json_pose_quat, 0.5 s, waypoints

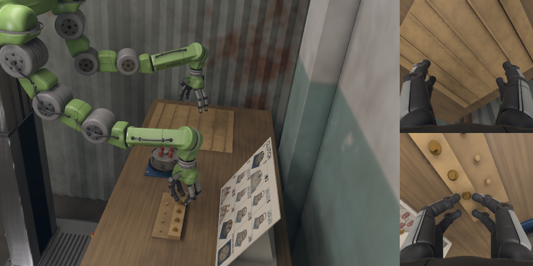R 628 -241 31, 0 1 -100, -86 50 0, 20, tips 19 -18 146, 18 18 146, -18 18 147, -18 -18 147. L 593 341 122, 0 0 -100, -71 71 0, 126, tips 18 76 146, 18 -76 146, -18 -71 147, -18 72 147. Base. Camera 716 -1354 975, -4 86 -51, 99 9 8
{"right": {"position": [0.628, -0.241, 0.031], "rotation": [0.000, -0.499, 0.867, 0.003], "gripper": 0.020, "thumb": [0.019, -0.018, 0.146], "index": [0.018, 0.018, 0.146], "middle": [-0.018, 0.018, 0.147], "ring": [-0.018, -0.018, 0.147]}, "left": {"position": [0.593, 0.341, 0.122], "rotation": [0.001, 0.384, -0.923, 0.001], "gripper": 0.126, "thumb": [0.018, 0.076, 0.146], "index": [0.018, -0.076, 0.146], "middle": [-0.018, -0.071, 0.147], "ring": [-0.018, 0.072, 0.147]}, "base": [0.000, 0.000, 0.000]}

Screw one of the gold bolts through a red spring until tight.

{"right": {"position": [0.627, -0.241, 0.030], "gripper": 0.009, "thumb": [0.019, -0.012, 0.146], "index": [0.018, 0.012, 0.146], "middle": [-0.018, 0.012, 0.147], "ring": [-0.018, -0.011, 0.147]}}
